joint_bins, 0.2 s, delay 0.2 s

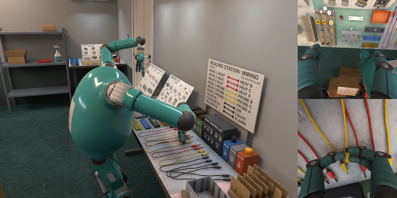R joints 69 55 -71 111 69 -79 -2, 422 -162 1, 6 2 -100, 29 96 3, 4, tips 0 -12 129, 12 9 131, -12 10 130. L joints 94 109 -53 124 -59 103 -46, 300 360 336, 0 0 -100, 0 -100 0, 126, tips 0 75 145, 12 -74 147, -12 -74 147. Torso joints 470. Base. Camera -164 -1268 733, 29 89 -34, 95 -31 1

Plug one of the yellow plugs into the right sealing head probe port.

130 129 130 129 131 126 128 0 128 128 128 128 128 128 128 128 127 128 128 128 128 128 128 128 255 128 128 128 128 128 128 128 128 128 128 128 128 128
